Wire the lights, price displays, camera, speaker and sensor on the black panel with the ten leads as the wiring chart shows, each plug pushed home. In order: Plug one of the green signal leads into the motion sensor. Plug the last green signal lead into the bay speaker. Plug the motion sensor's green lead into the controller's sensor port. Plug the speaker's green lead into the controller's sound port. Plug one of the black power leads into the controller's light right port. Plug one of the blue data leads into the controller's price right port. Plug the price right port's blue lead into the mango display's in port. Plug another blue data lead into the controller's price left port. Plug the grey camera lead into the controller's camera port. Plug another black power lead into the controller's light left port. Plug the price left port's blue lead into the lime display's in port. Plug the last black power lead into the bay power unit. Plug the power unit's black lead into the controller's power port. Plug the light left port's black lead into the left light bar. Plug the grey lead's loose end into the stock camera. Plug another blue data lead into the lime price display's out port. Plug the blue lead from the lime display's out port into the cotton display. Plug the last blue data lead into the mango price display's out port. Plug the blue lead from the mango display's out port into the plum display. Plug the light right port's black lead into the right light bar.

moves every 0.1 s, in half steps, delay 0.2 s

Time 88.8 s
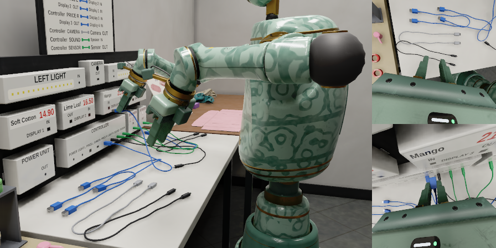C512 R438568586454587515530500595015e506538632 L479563462460587530559500580028e559511402

hold
R498496504
R497494508
R495494510
R495496508
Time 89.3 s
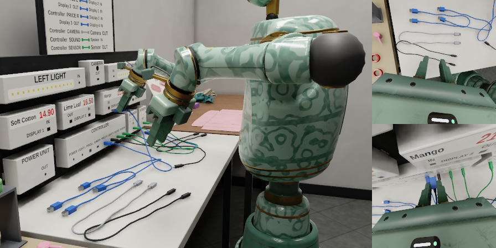C512 R437568586453587515531500595015e506538632 L479563462460587530560500580028e559511402

R495496508
R495494508502500502500
R493496505
R493498505
R492498503
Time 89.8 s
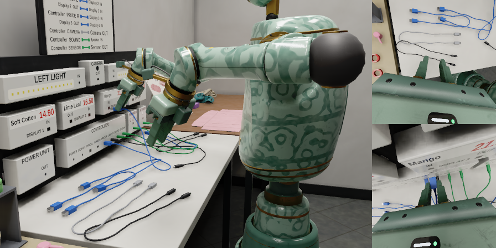C512 R436567589453587515531500595015e506538633 L479563462460587530559500580028e559511402

R491498505
R490498503
R490498503500498500500
R490500503
R487500505
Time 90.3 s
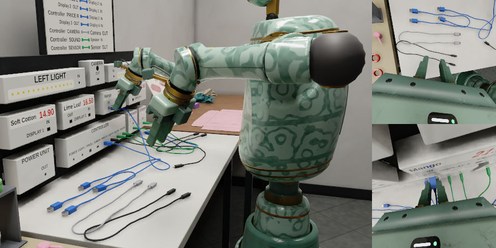C512 R433567590453587515530500595015e505537632 L479563462460587530559500580028e559511402

R487500505
R487500505
R483500506
R479500508
R477500508
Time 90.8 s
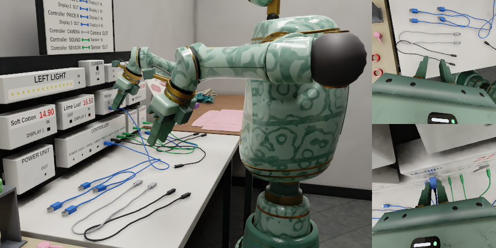C512 R432567590454588515530500596015e505537632 L479563462460587530560500580028e559511402

R475500508
R498502502500500500500
R498502502500500502500
hold
hold
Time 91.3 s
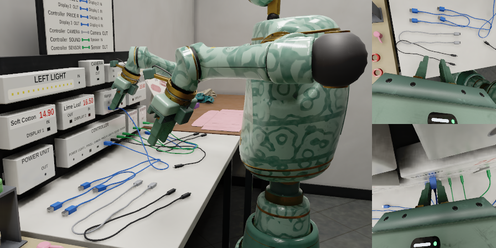C512 R431567590455588515530499595015e504536631 L479563462460587530559500580028e559511402

hold
hold
R498500500
hold
hold
hold
R500500500
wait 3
R500500500500500500513
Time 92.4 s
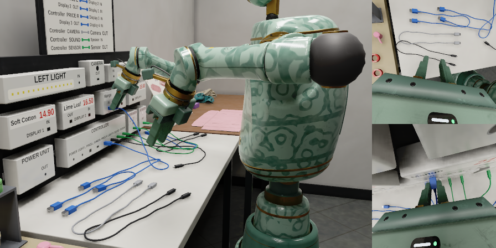C512 R431567590454587515530500596015e505537631 L479563462460587530559500580028e559511402

hold
hold
hold
hold
R510484499500500502500 L493502505500492500500
R522464496 L483508514500478500500
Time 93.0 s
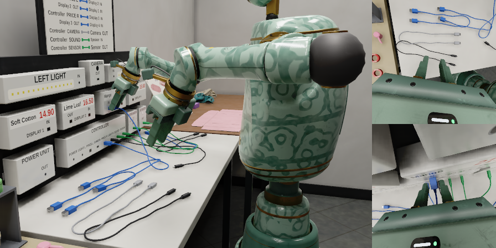C512 R431567590454587515530500596028e505537631 L479563462460587530559500580028e559511402

R542452502502492502500 L474512524500468500500
R565454516502478500500 L465512529500464500500
R581470536502468500500 L461510532498460500500
R585496552500466500500 L461508532498460500500
R584514562500466498500 L459510534500460502500
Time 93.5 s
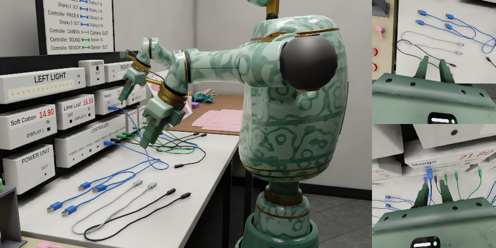C512 R441557592451586510520500598028e507534638 L472566467454587520539499592028e549512403

R584524566500466498500 L457510532500460502500
R584530568502468498500 L457512532500460500500
R582534568502470498500 L459512534500460500500
R580536566500472498500 L459512534498460500500e411508552
R582538568500472498500 L456514536498460500500e412504560
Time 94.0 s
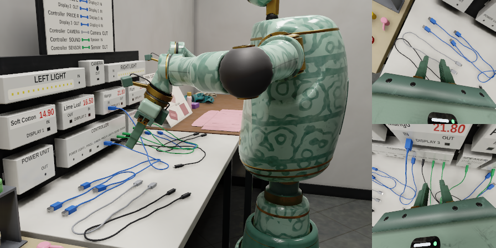C512 R463562608449586496490499599028e530537662 L461569477450587502503499600028e525517410

R584536570500474500500 L454514536500460502500
R584534568500476500500 L454516536500460502500
R581530560500480500500 L457518534500460500500
R575526555500482498500 L457520534500460500500
R568520549498488498500 L454522536500460502500
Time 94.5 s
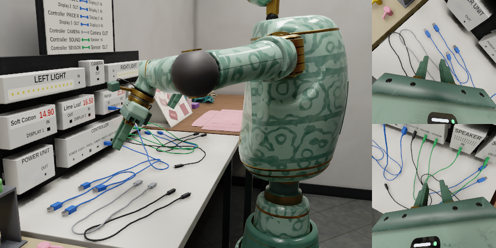C512 R485571625451586484467499594028e565525677 L449573487453587483467500594028e503519425

R557512540 L454524538500460502500
R538506526 L454530536500462500500
R517502512 L454534538500462500500
L452540536500462500500
L452548538500460500500
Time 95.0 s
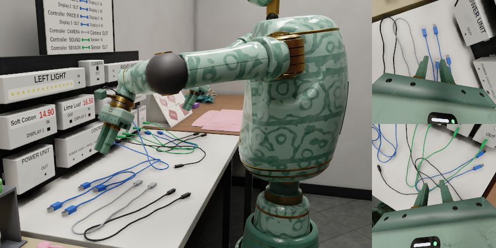C512 R499574636452586481461499592028e583498677 L437580496462586467435500576028e488520446

R500500500 L454556538502464502500
L458566536502468502500
L465568527502478502500
L476564518
L487542509
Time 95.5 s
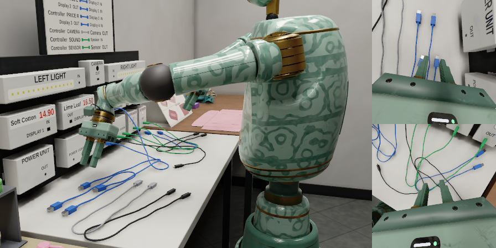C512 R499574636453586481461499592028e583497676 L425595506475586456414501551028e482528471

L496518502
L500504500
hold
L500500500500500500494
L502502500500496500500
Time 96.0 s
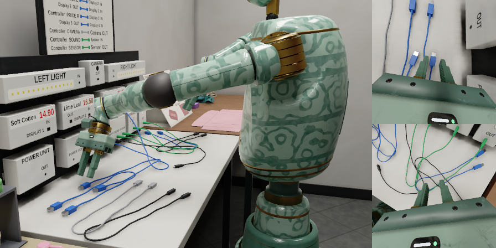C512 R499574636453586481461499592028e583497676 L423602508475586456413500549028e483534479

L504506502500490500500
L504508502500490500500
L502510502
L500510500
L500510498
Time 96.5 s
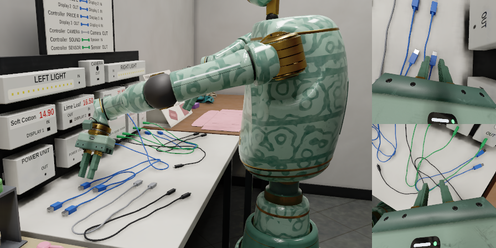C512 R499574636453586481461499592028e583497676 L423604508478586455410500544022e483534482

L500510500
L500510500
L502510500
L502510500
L500510500
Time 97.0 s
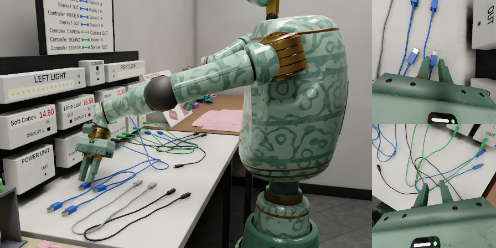C512 R499574636453586481461499592028e583497676 L423607508478586455410500544022e484536483

L500508500
L502506500
L500506500
L500506500
L500506500
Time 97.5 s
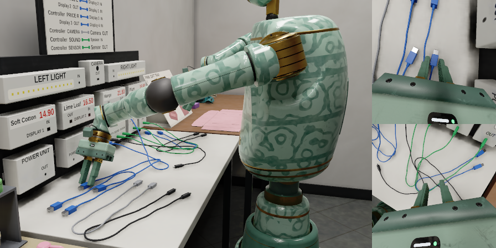C512 R499574636453586481461499592028e583497676 L424609508478586455410500545022e484537484

L502506498
L500500500
hold
hold
hold
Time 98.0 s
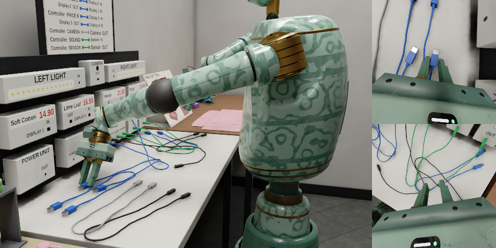C512 R499574636453586481461499592028e583497676 L423610508478586455410500544022e485538485

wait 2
L500500498502498500478
L500496498
L500484498
L502466500
L502452500
L500448498
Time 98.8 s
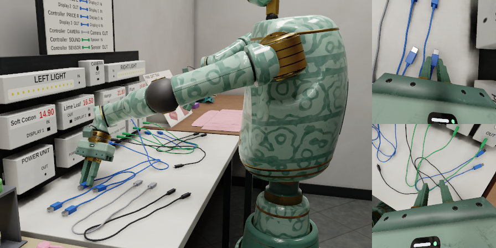C512 R498574636453586481461499592028e583497676 L423609508478587455410500544015e484537484

L500464498500500498500
hold
hold
hold
L509478513500512500500
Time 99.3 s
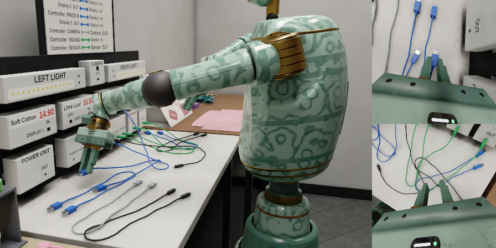C512 R499574636453586481461499592028e583497676 L423599508478587456410500544015e483533480

L519458528498526502500
L527454535498532502500
L529460537498536500500
L526468539498536500500
L524474538498536500500
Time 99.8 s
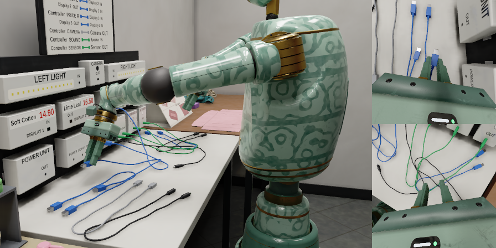C512 R499574636453586481461499592028e583497676 L427593513471586459418499557015e482530476

L522480538500538500500
L518484538500538500500
L517490538500536500500
L514494540500536500500
L510498539500538500500
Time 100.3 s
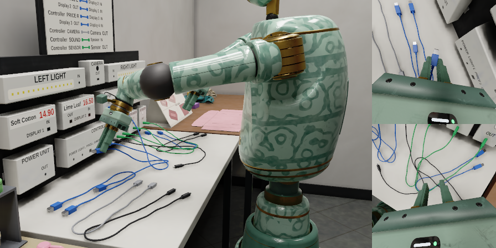C512 R499574636453586481461499592028e583497676 L433586523458586471442500582015e482527472

L506500539500536500500
L504504539502536500500e500502500
L502508538502538500500
L496510538502538500500
L492516539500538500500
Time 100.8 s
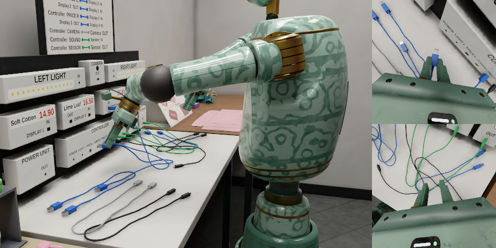C512 R499574636453586481461499592028e583497676 L435586534451586486473500596015e482528472

L488520541500536500500
L486524543502536500500
L482528542502534500500
L478530540502532500500
L476530538502526500500
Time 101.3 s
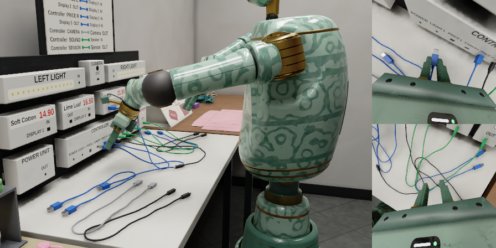C512 R499574636453586481461499592028e583497676 L433591545449586503506500600015e483532474

L477526532502520500500
L486516519500512500500
hold
hold
hold
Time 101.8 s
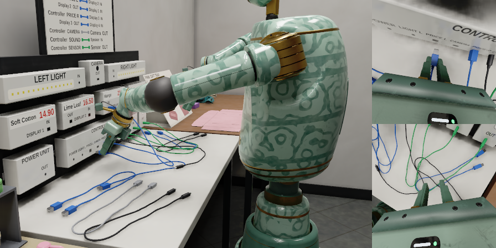C512 R498574636453586481461499592028e583497676 L427598554452586514528500596015e484536480

hold
L496498498
L492496495
L490494495
L490494495
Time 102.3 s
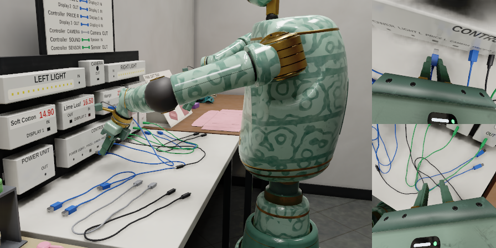C512 R499574636453586481461499592028e583497676 L427598553451586514528500596015e484536480

L490494495
L490494497
L490496499502500500500
L490498501
L492500501
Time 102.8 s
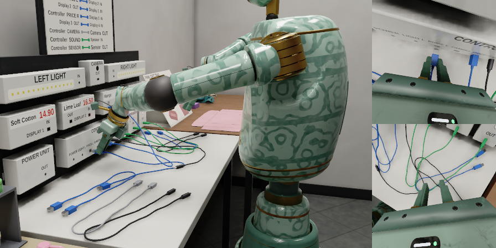C512 R499574636453586481461499592028e583497676 L424596552451586514528500596015e484536480

L492498503
L490498503
L490498503
L488498503
L486498503
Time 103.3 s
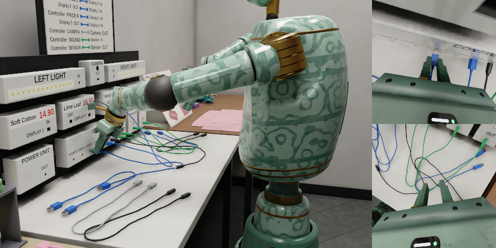C512 R499574636453586481461499592028e583497676 L422597553452586515528499596015e484536482

L485498505
L482498504
L480500504
L480500504
L480500504
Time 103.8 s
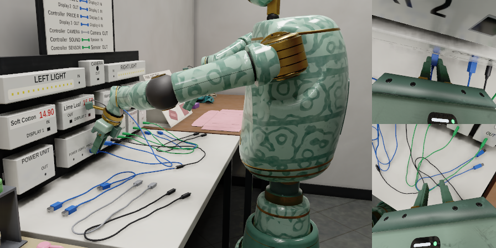C512 R499574636453586481461499592028e583497676 L420596554453587514528499596015e484535485

L473500506
L496504502500500500500
L496502500502500504500
L496502502502500504500
hold
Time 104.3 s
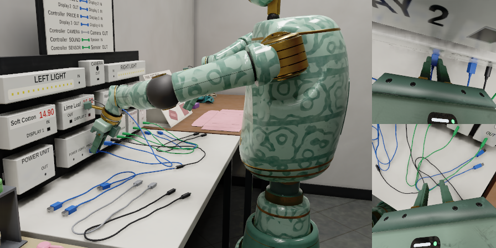C512 R499574636453586481461499592028e583497676 L420596554454588514528499596015e484535486

hold
hold
L498500500500500500500
hold
hold
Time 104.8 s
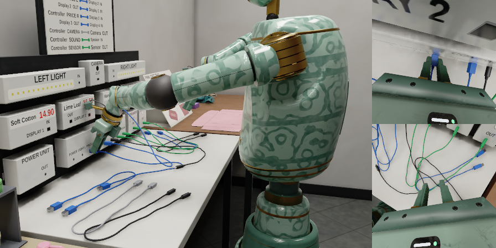C512 R499574636453586481461499592028e583497676 L420596554453587514528499596015e484536485

hold
L500500500
hold
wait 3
L500500500500500500513
hold
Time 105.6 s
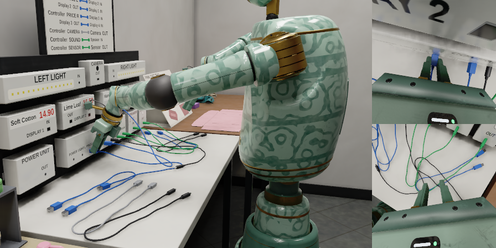C512 R499574636453586481461499592028e583497676 L420596554453587514528499596015e484536485

hold
hold
L506488497500500502500
L517468494502500504500
L527454489502506502500
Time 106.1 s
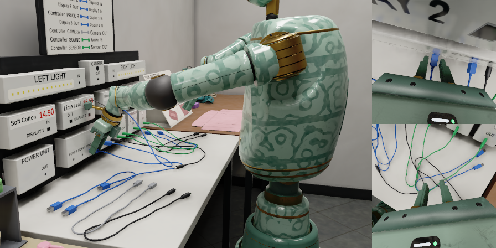C512 R499574636453586481461499592028e583497676 L420596554453587514528500596028e484536485

L534454485500520500500
L536462481498532500500
L536470477498536500500
L535476475500536500500
L535480473500538500500
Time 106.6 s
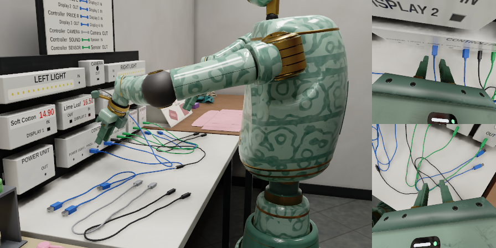C512 R499574636453586481461499592028e583497676 L428586549455586523546500589028e483532470

L535486471500540500500
L537490471500538500500
L537492471500538500500
L535494469500538500500
L535496469500538498500
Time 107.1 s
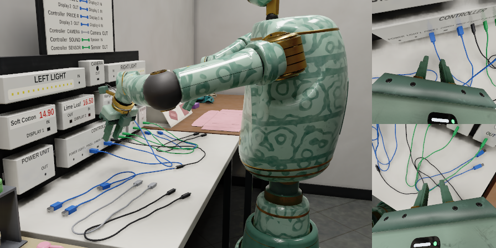C512 R499574636453586481461499592028e583497676 L436582543463586536571501571028e486531458

L535498467498538500500
L535500469500538500500
L535502467500538500500e518494462
L535504467500536500500
L535504467500536500500
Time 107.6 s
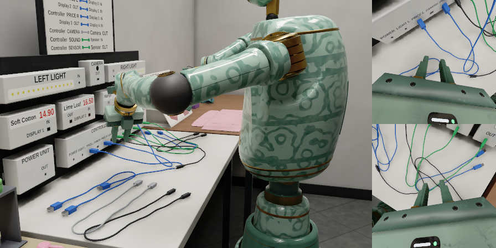C512 R499574636453586481461499592028e583497676 L445582534477586546591501542028e491531445

L535506467500538498500
L535510465498538498500
L535514467500536500500
L535516467500536500500
L537518465500538500500
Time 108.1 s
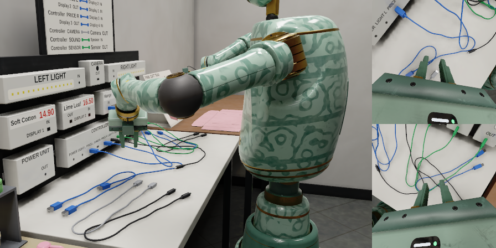C512 R499574636453586481461499592028e583497676 L455584525494587550600501510028e496531437

L535520465500538500500
L537526465500538500500
L535532465498536500500
L535540465498536500500
L533544469500532500500
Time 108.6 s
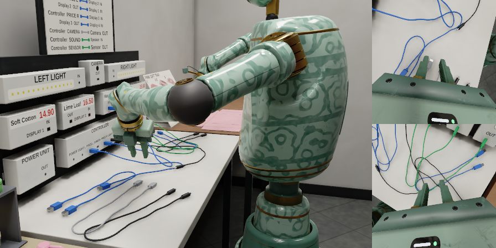C512 R499574636453586481461499592028e583497676 L464590516511587549597502475028e501533431

L529548473500524500500
L522550478500512500500
L515542485
hold
L502504498
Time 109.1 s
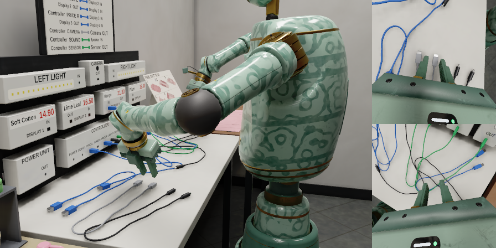C512 R499574636453586481461499592028e583497676 L471602509521587545590502456028e505538429

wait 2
L500500500
L500504498498496500500
L500510498498492498500
L502510496498490498500
L502510496500492498500
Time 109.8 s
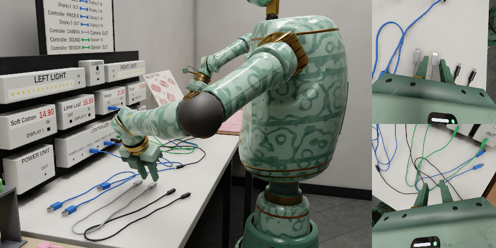C512 R499574636453586481461499592028e583497676 L472604508520587545590502457028e506539429

L502510498
L500512500
L500510500
L500510500
L500508500
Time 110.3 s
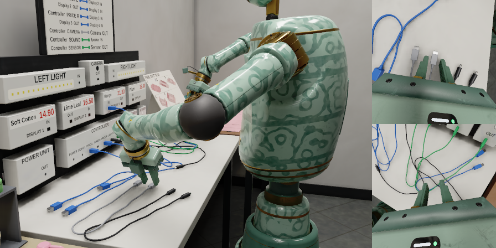C512 R499574636453586481461499592028e583497676 L472608508519587546592500462028e507541428

L500506500
L502506500
L502506500
L500506500
L500506500
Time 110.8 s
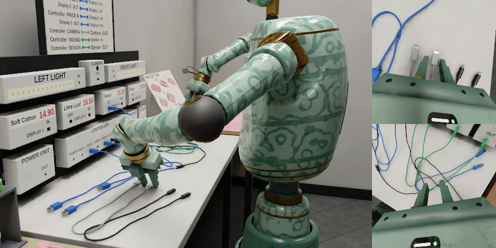C512 R499574636453586481461499592028e583497676 L472610508519587546592500462028e507542429

L500500500
hold
hold
hold
hold
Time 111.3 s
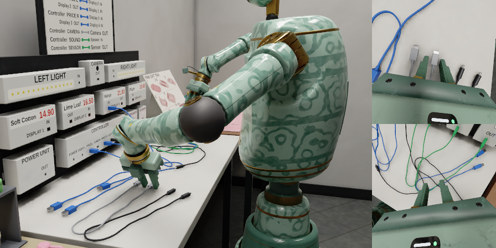C512 R499574636453586481461499592028e583497676 L472610508519587546592500461027e507542429

hold
L500500500500500500472
hold
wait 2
L500494500
L500480500
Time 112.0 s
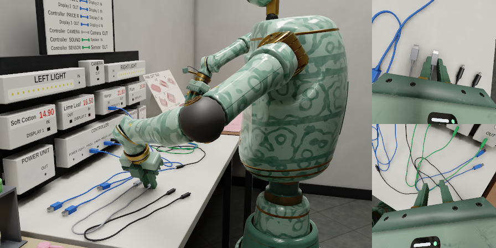C512 R499574636453586481461499592028e583497676 L472610508519587546592500462015e507542429

L502464500
L502450500
L502450500
L500470500
hold
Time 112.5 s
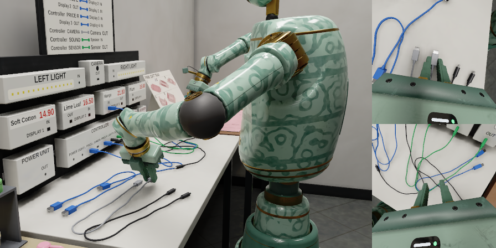C512 R499574636453586481461499592028e583497676 L472603508519587546592500462015e507539427

hold
L502500500
L500492502500496500500
L493472513500486500500
L486456525500474500500
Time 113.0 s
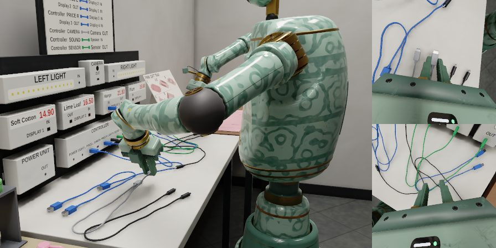C512 R499574636453586481461499592028e583497676 L472600508519587546592500462015e507537427

L481454532500466500500
L478460536500462500500
L478468538500462500500
L478476538500462500500
L476482538500462500500
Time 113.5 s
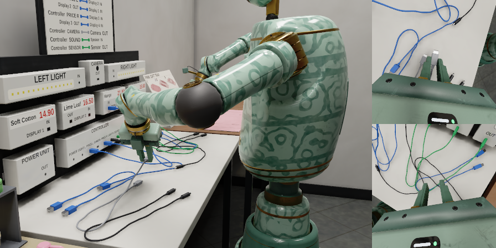C512 R499574636453586481461499592028e583497676 L468590515508587549599500485015e505534427

L476484540500460500500
L474486540500460502500
L476490542500460502500
L476494542502462500500
L474496542502462500500
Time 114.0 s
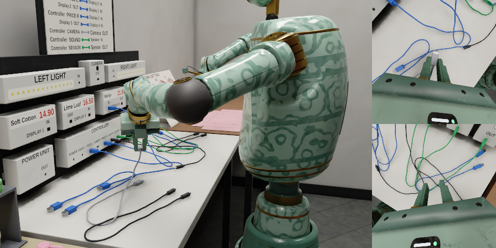C512 R499574636453586481461499592028e583497676 L462585525490587548598500521015e499533433

L472498540500460500500
L472500542500460502500
L472502542500462502500
L472504544500460502500
L470506543500460500500
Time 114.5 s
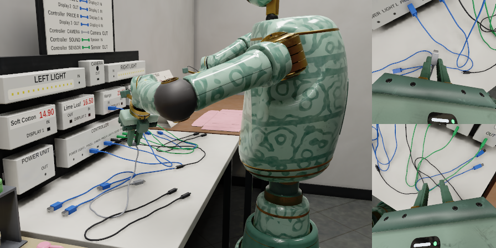C512 R499574636453586481461499592028e583497676 L454585538472586542582500557015e491535447

L470508545500462500500
L467512547500462500500
L465516549500460502500
L463518549500460502500
L461522551500462502500
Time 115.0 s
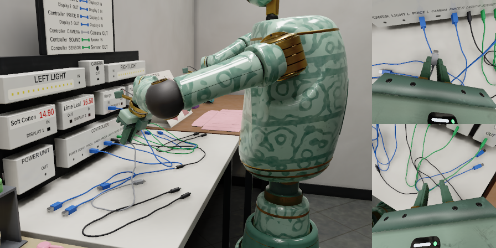C512 R499574636453586481461499592028e583497676 L445587550459587529557500582015e485537465

L457528550500466500500
L455532548500470500500
L460532538
L469528529502494502500
L483516514
